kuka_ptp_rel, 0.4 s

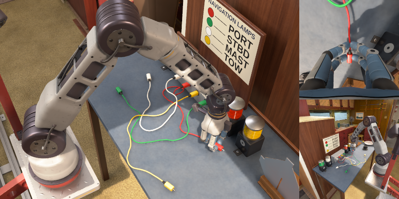R joints 21 30 109 -2 40 -41, 783 -191 47, 1 -3 -100, 93 36 0, 0, tips 18 -4 147, 18 9 147, -18 13 146, -18 -11 145. Torso joints 391. Base. Camera 238 -765 1100, 32 60 -74, 87 -48 -2

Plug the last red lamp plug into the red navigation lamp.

PTP_REL {A1 -0.85, A2 -2.39, A3 -0.64, A4 1.61, A5 3.38, A6 -26.95}
GRIP(0.3)
